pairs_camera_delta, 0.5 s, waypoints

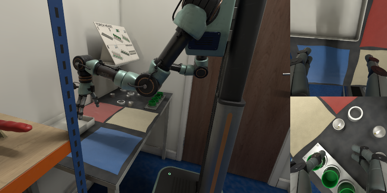R -8 -31 1182, -40 91 10, -46 -29 84, 64, tips 0 -41 146, 12 40 147, -12 40 146. L -284 68 786, -3 94 34, 32 -31 90, 126, tips 0 75 145, 12 -74 147, -12 -74 147. Base. Camera 1216, 3 -94 -34

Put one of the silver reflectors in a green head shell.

R: position x=-55 y=-15 z=+49 rotation rx=+1.2 ry=+31.8 rz=+3.3 grip=+1 thumb thumb_x=+0 thumb_y=+0 thumb_z=+0 index index_x=+0 index_y=+0 index_z=+0 middle middle_x=+0 middle_y=+0 middle_z=+0 | L: position x=+0 y=+0 z=+0 rotation rx=+0.0 ry=+0.0 rz=+0.0
